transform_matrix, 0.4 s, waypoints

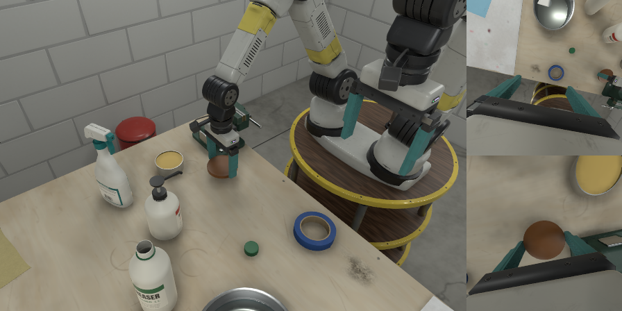R 528 -191 47, 0 0 -100, 0 -100 0, 96. L 505 240 397, 0 0 -100, 0 -100 0, 110. Camera 989 445 791, -46 -58 -67, -79 62 1
right matrix: 1.000 0.001 -0.003 0.528 0.001 -1.000 0.001 -0.191 -0.003 -0.001 -1.000 0.047; gripper: 0.096
left matrix: 1.000 -0.001 -0.002 0.505 -0.001 -1.000 0.000 0.240 -0.002 0.000 -1.000 0.397; gripper: 0.110

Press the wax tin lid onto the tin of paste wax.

right matrix: 1.000 0.000 -0.001 0.591 0.000 -1.000 -0.002 -0.262 -0.001 0.002 -1.000 0.076; gripper: 0.086
left matrix: 1.000 0.000 -0.001 0.505 0.000 -1.000 0.000 0.239 -0.001 0.000 -1.000 0.397
